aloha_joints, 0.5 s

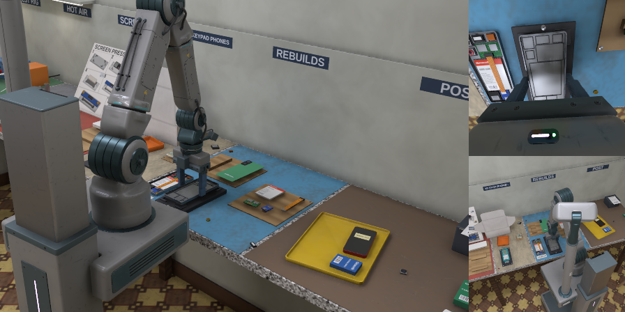R joints -5 24 -2 141 0 15 11, 374 19 37, 1 -1 -100, -13 -99 1, 75. Torso joints 506. Base. Camera -773 -832 771, 78 48 -40, 54 -84 3
[-0.095, 0.413, -0.031, 2.468, 0.001, 0.256, 0.197, 0.69, 0.506, 0.000, 0.000, 0.000]

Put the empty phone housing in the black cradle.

[-0.096, 0.409, -0.031, 2.479, 0.000, 0.248, 0.197, 0.65, 0.506, 0.000, 0.000, 0.000]
